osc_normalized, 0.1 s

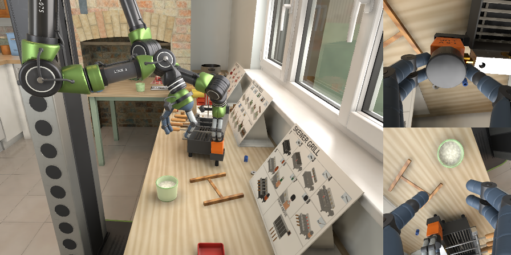R 363 -122 1000, -8 3 -100, -94 34 8, 51, tips 0 -35 145, 12 34 146, -12 34 146. L 510 99 894, 1 -2 -100, 17 98 -2, 41, tips 0 30 144, 12 -29 146, -12 -29 146. Base. Camera 466 -954 1371, -6 92 -39, 100 7 1

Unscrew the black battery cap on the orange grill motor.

[0.000, 0.000, 0.000, 0.000, 0.000, 0.000, 0.18, 0.000, 0.000, 0.000, 0.000, 0.000, 0.000, 0.000, 0.000, 0.000, 0.003, -0.002, 0.001, -0.007, -0.011, 0.335, 0.57, 0.000, 0.000, 0.000, 0.000, 0.000, 0.000, 0.000, 0.000, 0.000, 0.000, 0.000, 0.000]
